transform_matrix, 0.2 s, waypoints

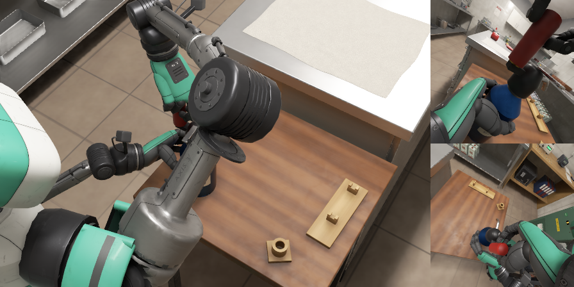R 456 -141 262, 14 24 -96, -49 -82 -28, 23, tips 7 29 123, 25 65 125, 7 68 125, -10 43 56, -22 41 51. L 447 -191 100, -1 -95 -31, -100 1 0, 71, tips 16 -4 124, 22 -89 125, 5 -90 125, -12 -92 121, -26 -90 109. Camera -235 -449 1135, 57 19 -80, 31 -95 0
right matrix: 0.859 -0.494 0.135 0.456 -0.512 -0.824 0.241 -0.141 -0.007 -0.276 -0.961 0.262; gripper: 0.023; thumb: 0.007 0.029 0.123; index: 0.025 0.065 0.125; middle: 0.007 0.068 0.125; ring: -0.010 0.043 0.056; little: -0.022 0.041 0.051
left matrix: -0.004 -1.000 -0.011 0.447 -0.314 0.012 -0.949 -0.191 0.950 0.000 -0.314 0.100; gripper: 0.071; thumb: 0.016 -0.004 0.124; index: 0.022 -0.089 0.125; middle: 0.005 -0.090 0.125; ring: -0.012 -0.092 0.121; little: -0.026 -0.090 0.109

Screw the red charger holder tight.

right matrix: 0.911 -0.396 0.112 0.456 -0.412 -0.872 0.266 -0.141 -0.008 -0.288 -0.958 0.277; gripper: 0.034; thumb: 0.008 0.022 0.123; index: 0.025 0.072 0.125; middle: 0.008 0.076 0.125; ring: -0.010 0.042 0.057; little: -0.022 0.040 0.052
left matrix: 0.015 -1.000 -0.008 0.447 -0.311 0.003 -0.951 -0.191 0.950 0.017 -0.311 0.102; gripper: 0.081; thumb: 0.015 0.002 0.124; index: 0.022 -0.096 0.125; middle: 0.005 -0.097 0.125; ring: -0.012 -0.098 0.121; little: -0.028 -0.098 0.105
